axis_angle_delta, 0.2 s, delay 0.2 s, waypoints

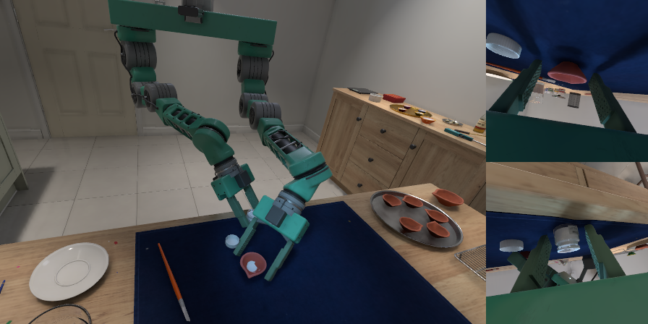R 616 237 14, 40 53 -75, -80 61 0, 53. L 758 228 18, 53 -48 -69, 67 74 0, 75. Base. Camera 1109 142 464, -87 8 -49, 3 99 12

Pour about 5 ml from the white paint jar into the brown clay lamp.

right position: 0.0 0.0 0.1; rotation: 0.50 -0.86 0.04 0.7; gripper: 2.8
left position: 0.0 0.0 0.0; rotation: -0.37 -0.39 0.84 0.3; gripper: 5.0
base: 0.0 0.0 0.0
